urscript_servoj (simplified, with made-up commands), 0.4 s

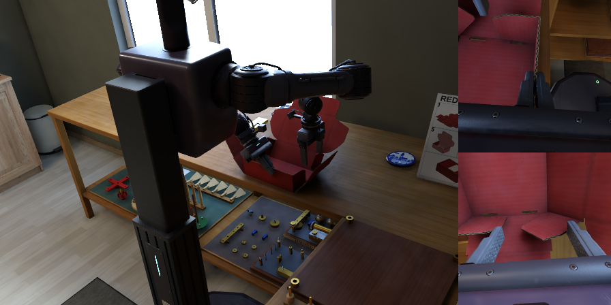R joints 81 33 -104 90 -71 -9 58, 500 -146 870, 1 0 -100, 100 -3 1, 89. L joints 39 37 -76 102 -44 -11 36, 378 -49 843, -3 -67 -74, -100 4 0, 3. Torso joints 798. Base. Camera -709 -894 1723, 63 60 -49, 64 -76 -12
right: servoj([1.4138, 0.5819, -1.8067, 1.5738, -1.2323, -0.1562, 1.0092])
right: rq_move(49)
left: servoj([0.6890, 0.6474, -1.3198, 1.7806, -0.7686, -0.1976, 0.6349])
left: rq_move(249)
set_torso([0.798])
set_base([0.000, 0.000, 0.0000])

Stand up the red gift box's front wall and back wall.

right: servoj([1.3991, 0.6177, -1.8333, 1.6857, -1.2295, -0.1759, 1.0796])
right: rq_move(51)
left: servoj([0.6806, 0.6366, -1.3253, 1.7566, -0.7542, -0.2058, 0.6308])
left: rq_move(255)
set_base([0.000, 0.000, 0.0005])
